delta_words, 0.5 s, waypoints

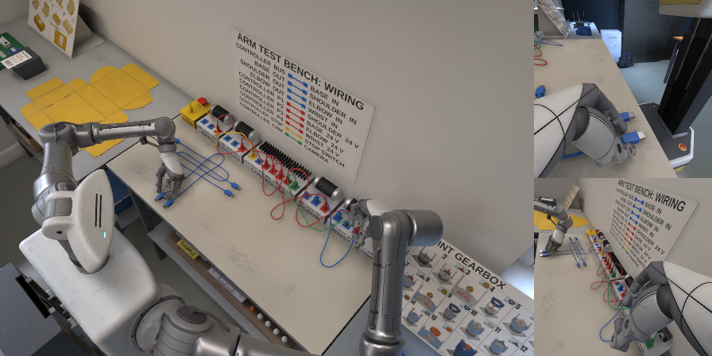R 221 937 548, -34 94 -2, -8 0 100, 10, tips 17 32 122, 18 70 124, 6 47 80, -11 43 71. L -375 1238 884, -41 81 -42, -74 -3 67, 12, tips 15 -31 134, 17 -70 135, 7 -48 80, -11 -44 71. Base. Camera 2058, 0 79 61, 100 0 0

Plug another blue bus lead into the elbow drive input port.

R right 0t500500500i500499500m500500500r500500500 L left 1 down 5 tipaway 0 close 6t501495500i500504500m500500500r500500500 B500500500
